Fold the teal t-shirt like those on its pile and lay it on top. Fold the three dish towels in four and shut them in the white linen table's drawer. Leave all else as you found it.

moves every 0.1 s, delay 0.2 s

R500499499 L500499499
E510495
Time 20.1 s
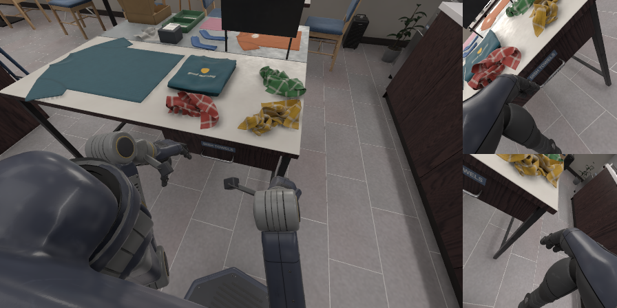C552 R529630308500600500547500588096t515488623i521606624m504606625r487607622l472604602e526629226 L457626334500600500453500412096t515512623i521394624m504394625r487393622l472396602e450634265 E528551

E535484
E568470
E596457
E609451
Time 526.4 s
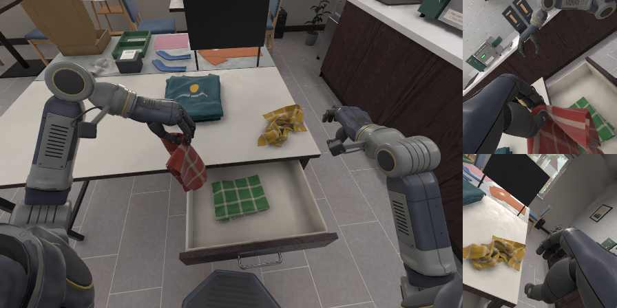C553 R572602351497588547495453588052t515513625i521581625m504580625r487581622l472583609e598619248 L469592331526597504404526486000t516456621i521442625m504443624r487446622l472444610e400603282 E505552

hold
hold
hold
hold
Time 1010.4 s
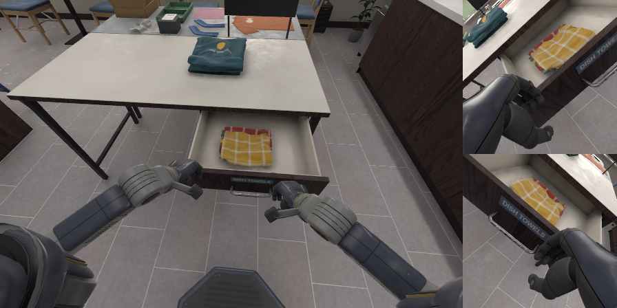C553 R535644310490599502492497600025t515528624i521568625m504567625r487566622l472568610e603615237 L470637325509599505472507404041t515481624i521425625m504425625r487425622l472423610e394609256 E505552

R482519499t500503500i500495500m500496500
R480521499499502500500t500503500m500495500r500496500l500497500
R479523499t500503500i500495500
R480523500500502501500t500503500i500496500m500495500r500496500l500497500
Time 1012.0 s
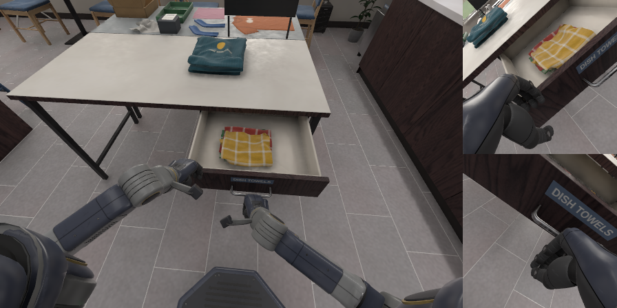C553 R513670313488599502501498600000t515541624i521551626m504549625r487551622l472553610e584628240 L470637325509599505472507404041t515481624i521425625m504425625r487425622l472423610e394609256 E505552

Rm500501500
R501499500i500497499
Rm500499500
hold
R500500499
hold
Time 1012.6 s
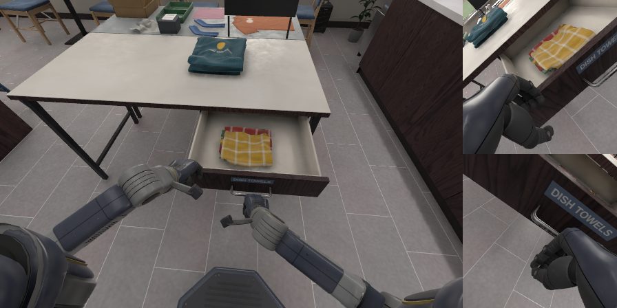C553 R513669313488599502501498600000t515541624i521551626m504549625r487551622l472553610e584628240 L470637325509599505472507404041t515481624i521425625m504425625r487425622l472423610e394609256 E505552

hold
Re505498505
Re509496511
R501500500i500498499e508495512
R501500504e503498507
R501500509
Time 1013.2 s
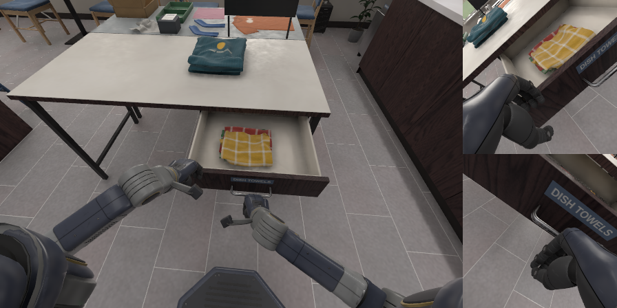C553 R513670313488599502501498600000t515541624i521551626m504549625r487551622l472553610e586627242 L470637325509599505472507404041t515481624i521425625m504425625r487425622l472423610e394609256 E505552

R501499514501500500500
R502499519502501500500
R502499522
R503500523501500500500i499497499
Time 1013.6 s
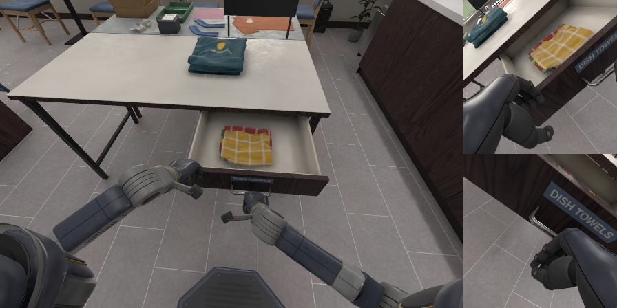C553 R514670317488599502501498600000t515541624i522551625m504548625r487551622l472553610e585627245 L470637325509599505472507404041t515481624i521425625m504425625r487425622l472423610e394609256 E505552

R502500522502500500500
R502499521e477508497
R503500521501500500500e478507499
R503500521502500499500e490502509
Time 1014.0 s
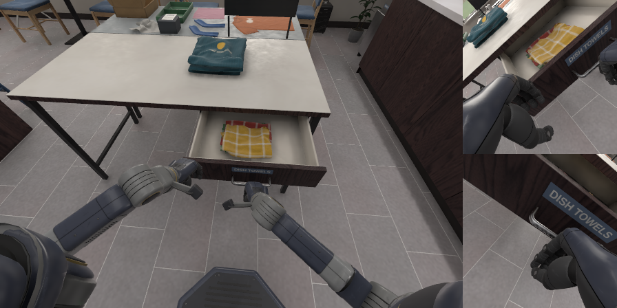C553 R514670327488599504502496600000t515541624i521551626m504548625r487551622l472553610e578630245 L470637325509599505472507404041t515481624i521425625m504425625r487425622l472423610e394609256 E505552

R503500521
R503500522501501500500
R503500522501501500500
R503500521502501500500
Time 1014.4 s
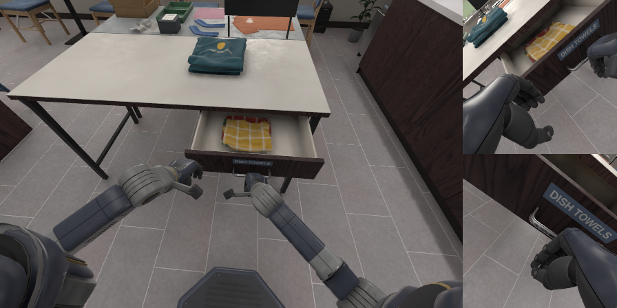C553 R515670336489599506502494600000t515541624i521551626m504548625r487551622l472553610e573631248 L470637325509599505472507404041t515481624i521425625m504425625r487425622l472423610e394609256 E505552

R503499521
R503499521
R503499522501500500500
R502499522502501500500
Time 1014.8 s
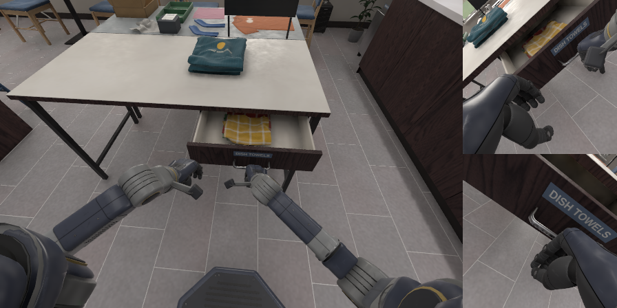C553 R516670346490599508503492600000t515541624i521551626m504548625r487551622l472553610e575628258 L470637325509599505472507404041t515481624i521425625m504425625r487425622l472423610e394609256 E505552

R502499522e503490521
R503499521501500500500e503490521
R503499521502500500500m500501500e501491519
R503499521
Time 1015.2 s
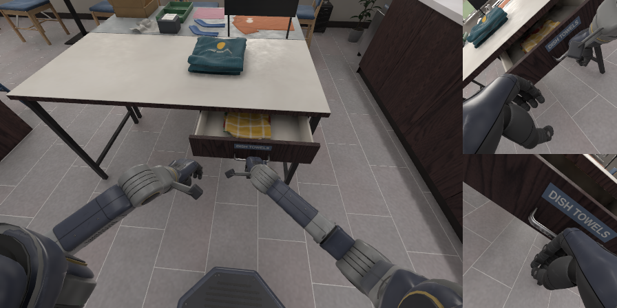C553 R517670356490599510504490599000t515541624i521551626m504548625r487551622l472553610e576625267 L470637325509599505472507404041t515481624i521425625m504425625r487425622l472423610e394609256 E505552

R503499521501500500500
R502499521501501499500
R502499521502501499500
R502499521
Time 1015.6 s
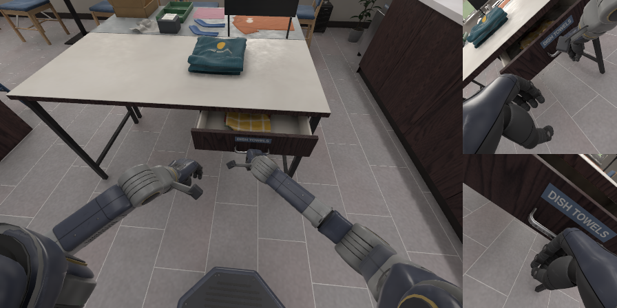C553 R518670365490599512504488599000t515541624i521551626m504548625r487551622l472553610e576621274 L470637325509599505472507404041t515481624i521425625m504425625r487425622l472423610e394609256 E505552

R503499521501500500500
R503499521501500500500
R502500521501500500500
R502500521502501500500
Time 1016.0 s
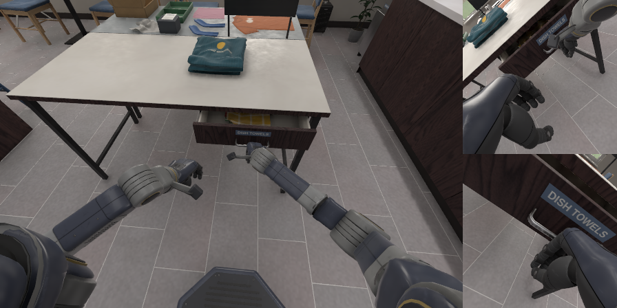C553 R518670375491599514505486599000t515541624i521551626m504549625r487551622l472553610e573617281 L470637325509599505472507404041t515481624i521425625m504425625r487425622l472423610e394609256 E505552

R502500521
R503499520501500499500e492486517
R502499516501500499500
R502499511
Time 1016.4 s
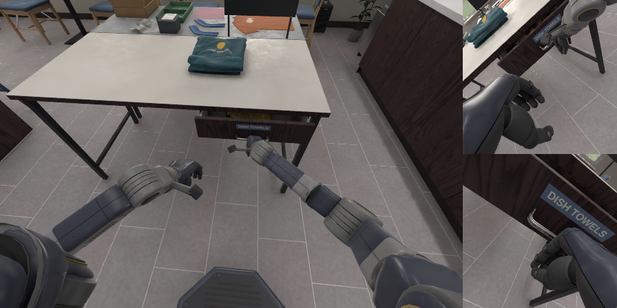C553 R519671383491598517506484599000t515541624i521551626m504549625r487551622l472553610e570613287 L470637325509599505472507404041t515481624i521425625m504425625r487425622l472423610e394609256 E505552

R501499505
R501499501
hold
hold
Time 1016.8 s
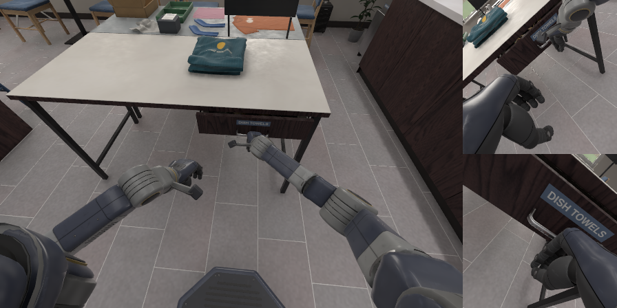C553 R520671390492598518506483598000t515541624i521551626m504549625r487551622l472553610e567610291 L470637325509599505472507404041t515481624i521425625m504425625r487425622l472423610e394609256 E505552

R501499502t500503499
R501499504
R501499506
R501499508
R501499509
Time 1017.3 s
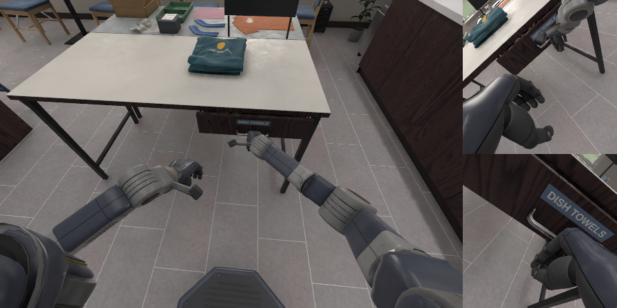C553 R520671391492598518506483598000t515541624i521551626m504549625r487551622l472553610e567609292 L470637325509599505472507404041t515481624i521425625m504425625r487425622l472423610e394609256 E505552

R501499509
R501499508
R501500507
R501500506
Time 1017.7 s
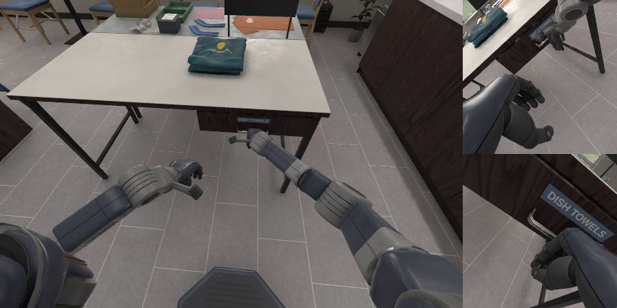C553 R520671395492598518506483598000t514541624i521551626m504549625r487551622l472553610e564606295 L470637325509599505472507404041t515481624i521425625m504425625r487425622l472423610e394609256 E505552

R501499504
hold
hold
hold
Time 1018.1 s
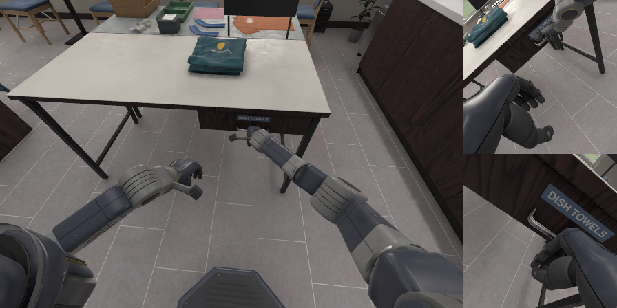C553 R520671398492598518506483598000t514541624i521551625m504548624r487551622l472553610e561605297 L470637325509599505472507404041t515481624i521425625m504425625r487425622l472423610e394609256 E505552

R501499502t501504499
R502499503
R502499504
R502499505
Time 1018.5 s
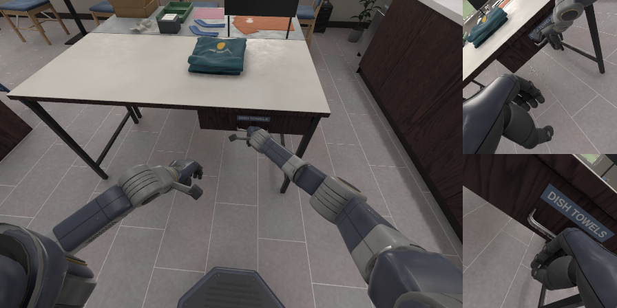C553 R520671398492598518506482598000t515541624i521551625m504547624r487551622l472553610e561605297 L470637325509599505472507404041t515481624i521425625m504425625r487425622l472423610e394609256 E505552

hold
hold
Rt500504498
hold
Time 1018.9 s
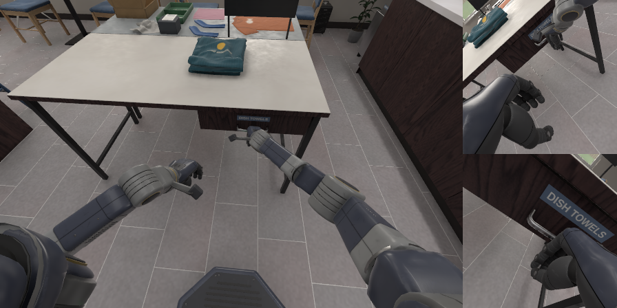C553 R520671399492598520507481598000t515540624i521551625m504545624r487551622l472553610e560604298 L470637326509599505472507404041t515481624i521425625m504425625r487425622l472423610e394609257 E505552

R502498502 Lt500501500i500499500m500499500r500499500l500499500
R502498497t500504499
R502498489 Lt500502500i500498500m500498500r500498500l500498500
R502497478t500502500i500499500m500505501r500502500l500501500
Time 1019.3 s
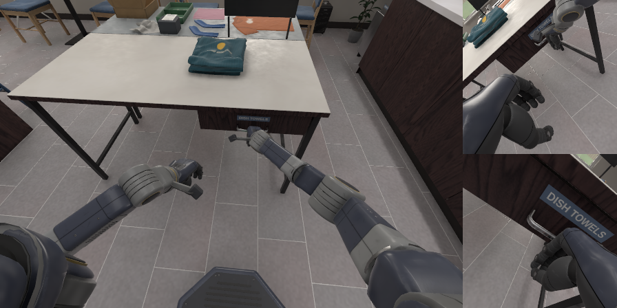C553 R520671399492598520507480598000t515540624i521550625m504545624r487551622l472553610e560605298 L470637326509599505472507404041t515481624i521425625m504425625r487425622l472423610e394609257 E505552

R501496468t500498500i500503500m500506500r500505500l500504500e524516482 Lt500503500i500498500m500498500r500498500l500497500
R502494466t500495500i500507500m500508500r500507500l500505500e523515480 Lr500498500
R503494469t500497500i500506500l500505500 Lt500504500i500496500m500496500r500496500l500496500
R504494471499499500500t500492501i500509500m500508501r500508500l500506500
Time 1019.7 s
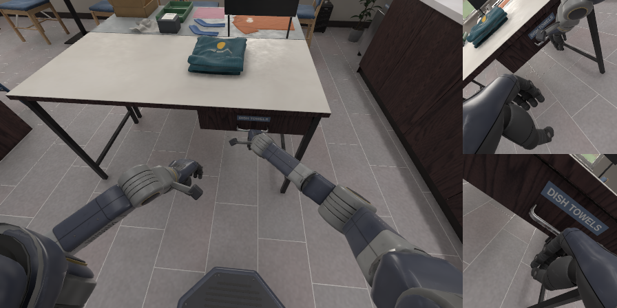C553 R521670390492598518506482598000t515540624i521551626m504551625r487552622l472554609e568609291 L470637325509599505472507404045t515483624i521423625m504423625r487423622l472421610e394609256 E505552

R506493472499498500500t500496501i500505500m500505501r500504500l500505500 Lt500503500i500496500m500496500r500497500l500497500
R508489473499498500500t501491500i500509500m500509500r500509500l500507500 Lt500503500i500497500m500497500r500497500l500498500
R509487473499498500500t501497500i500503500m500503500r500503500l500504500 Lt500504500i500497500m500497500r500497500l500497500
R510486474499498500500t500490500i500510500m500509500r500510500l501509500 Lt501504500i500497500m500497500r500496500l500497500
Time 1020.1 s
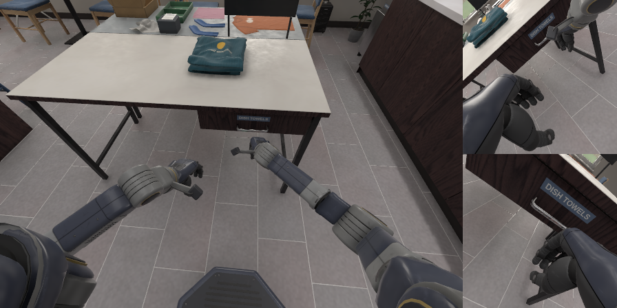C553 R523667377492598517505483598012t514533625i521560625m504561625r487561622l472562609e576616281 L470637325509599505472507404052t515487624i521419625m504419625r487419622l472416610e394609256 E505552

R511486474t500497500i500503500m500502500r500503500l500504500e513506481 Li500497500m500497500l500497500
R512485475498499500500t500490500i500510500m500510500r500510500l500511500 Lt500504500i500496500m500496500r500496500l501497500
R512485475498498500500t500498500i500502500m500502500r500502500l500503500
R512485476499498500500t500490500i500509500m500510500r501509500l500510500 Lt500505500i500496500m500496500r500496500l500497499
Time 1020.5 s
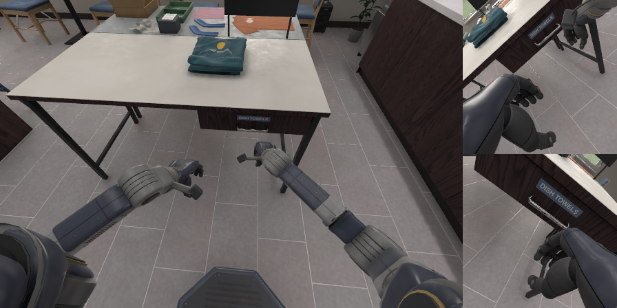C553 R527661366492598516502484599028t515526625i521569625m504568625r487569622l473570610e582620271 L470637325509599505472507404060t515491624i521416625m504415625r487415622l472412610e394609256 E505552

R512485476499498500500t500497500i500502500m500502500r501502500l500502499
R512485476498498500500t500490500i500510500m500510500r500510500l500510499 Lt500505500i500495500m500495500r500495500l499494498
R511486477498498500500t500498500i500502500m500502500r500502500l500502500 Lt500503500i500497500m500497500r500497500l500497499
R511486478498497499500t500490500i500509500m500509500r500509500l500510500e508500484 Lt500505500i500495500m500494500r500494500l500495498
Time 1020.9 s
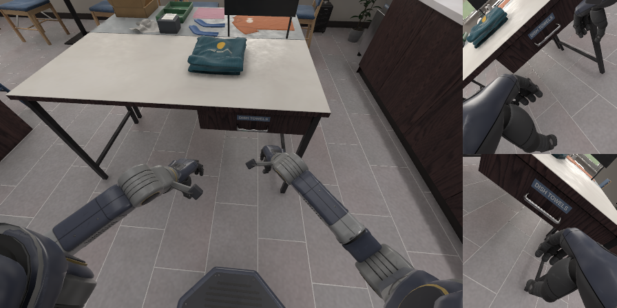C553 R532654356491599515500485599043t515518625i521576626m504576626r488576622l472578610e585623261 L470637325509599505472507404069t515495624i521411625m504411625r487411622l472409609e394609256 E505552

R511487477498497499500t500497500i500502500m500502500r500502500l500503500e509499485 Lm500497500r500497500l500497499
R512487478498497499500t500490500i500510500m500510500r500510500l500509499 Lt500506500i500494500m500494500r500494500l500495498
R511487478498497500500t500497500i500503500m500503500r500503500l500502500 Lt500503500i500497500m500497500r500497500l500498499
R511486478498497500500t500490500i500510500m500510500r500510500l501506499 Lt500506500i499494500m500494500r500494500l500495498
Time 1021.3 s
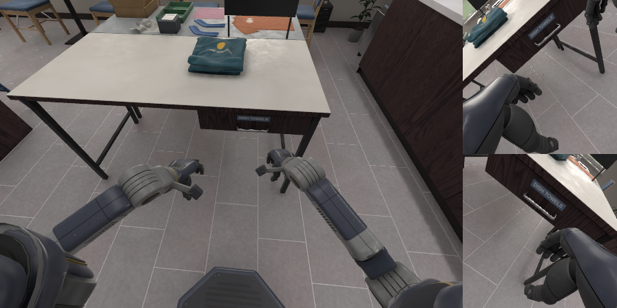C553 R537648346492599512496488599057t515511625i521583626m504583626r488584622l472587609e588624253 L470637325509599505472507404080t515501624i521406625m504405626r487405622l472404607e394609256 E505552

R512486479498497499500t500495500i500504500m500504500r500504500l501503499 Lt500504500i499497500l500497498
R512486480498497499500t500488500i500511500m500512500r500511499l500508496 Lt500506499i500495499m501493500r500494500l500495497
R512487480498497499500t500495500i500505500m500505500r500505499l499506498 Lm501496499
R510490484498498500500t500489498i500509499m500511499r500512500l500508497 Lt500504499i500495499m500496500r500496500
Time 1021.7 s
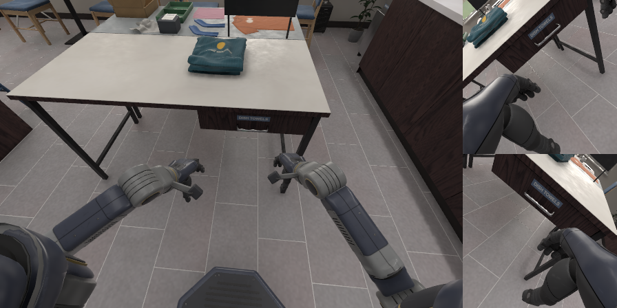C553 R542643337491599509492490599072t515504625i521591626m504590626r488591622l473591609e591624246 L470637325509599505472507404091t515506624i521400626m503401626r487400622l472401605e394609256 E505552

R507493488498499500500t501492498i500508498m500509499r500510500l500507496
R503496493l500507496 Lm500498500
R501498498r500502500
hold
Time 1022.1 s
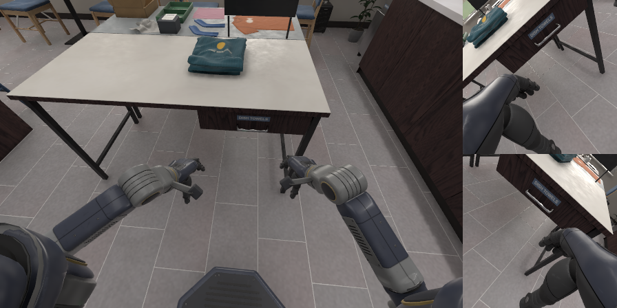C553 R547638329492599506488493599096t515491624i521602625m504603625r487605622l473599605e593623241 L470637325509599505472507404096t515512623i521394624m504394625r487394622l472397603e394609256 E505552

Rt500499500
hold
hold
hold
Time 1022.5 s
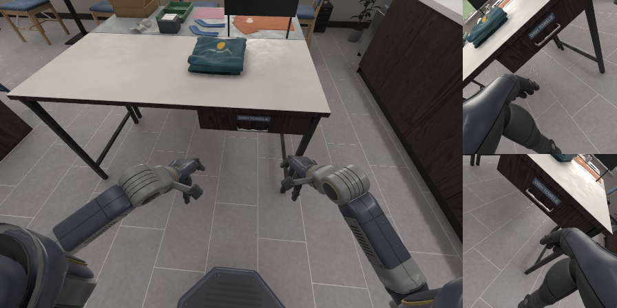C553 R547638329492600506488493599096t515488623i521605624m504606625r487607622l473602603e594622241 L470637325509599505472507404096t515512623i521394624m504393625r487394622l472397603e394609256 E505552

hold
hold
hold
hold
